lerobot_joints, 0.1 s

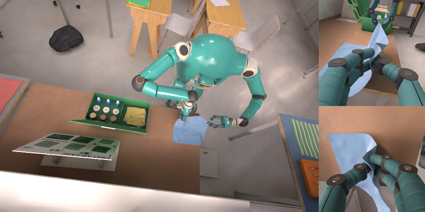R joints 88 62 -63 135 72 -87 -89, 392 -114 119, 15 10 -98, -99 1 -16, 0, tips 0 -6 147, 12 5 147, -12 5 148. L joints 24 55 -18 117 -59 46 -162, 387 91 119, 11 -98 -19, -99 -13 8, 0, tips 0 7 146, 12 -4 147, -12 -4 148. Torso joints 393. Base. Camera 798 -401 1028, -45 12 -89, -11 98 18
{"right_j1.pos": 87.9, "right_j2.pos": 62.0, "right_j3.pos": -63.1, "right_j4.pos": 134.7, "right_j5.pos": 72.3, "right_j6.pos": -87.1, "right_j7.pos": -88.7, "right_grip.pos": 0, "right_thumb_x.pos": 0.0, "right_thumb_y.pos": -5.9, "right_thumb_z.pos": 146.5, "right_index_x.pos": 11.5, "right_index_y.pos": 5.3, "right_index_z.pos": 146.7, "right_middle_x.pos": -11.5, "right_middle_y.pos": 4.7, "right_middle_z.pos": 148.1, "left_j1.pos": 24.2, "left_j2.pos": 54.6, "left_j3.pos": -17.9, "left_j4.pos": 117.3, "left_j5.pos": -58.6, "left_j6.pos": 45.8, "left_j7.pos": -162.4, "left_grip.pos": 0, "left_thumb_x.pos": 0.0, "left_thumb_y.pos": 6.6, "left_thumb_z.pos": 146.3, "left_index_x.pos": 11.5, "left_index_y.pos": -3.7, "left_index_z.pos": 147.1, "left_middle_x.pos": -11.5, "left_middle_y.pos": -3.8, "left_middle_z.pos": 147.7, "t1.pos": 392.5, "forward.pos": 0.0, "left.pos": 0.0, "turn_left.pos": 0.0}

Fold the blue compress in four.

{"right_j1.pos": 87.5, "right_j2.pos": 61.9, "right_j3.pos": -63.3, "right_j4.pos": 134.8, "right_j5.pos": 72.0, "right_j6.pos": -87.0, "right_j7.pos": -88.6, "right_grip.pos": 0, "right_thumb_x.pos": 0.0, "right_thumb_y.pos": 5.2, "right_thumb_z.pos": 141.2, "right_index_x.pos": 11.5, "right_index_y.pos": -1.7, "right_index_z.pos": 143.6, "right_middle_x.pos": -11.5, "right_middle_y.pos": -5.7, "right_middle_z.pos": 143.4, "left_j1.pos": 23.8, "left_j2.pos": 54.4, "left_j3.pos": -18.0, "left_j4.pos": 117.3, "left_j5.pos": -58.7, "left_j6.pos": 45.9, "left_j7.pos": -162.8, "left_grip.pos": 0, "left_thumb_x.pos": 0.0, "left_thumb_y.pos": -3.7, "left_thumb_z.pos": 141.7, "left_index_x.pos": 11.5, "left_index_y.pos": 3.6, "left_index_z.pos": 144.1, "left_middle_x.pos": -11.5, "left_middle_y.pos": 4.5, "left_middle_z.pos": 144.0, "t1.pos": 392.6, "forward.pos": 0.0, "left.pos": -0.1, "turn_left.pos": 0.0}
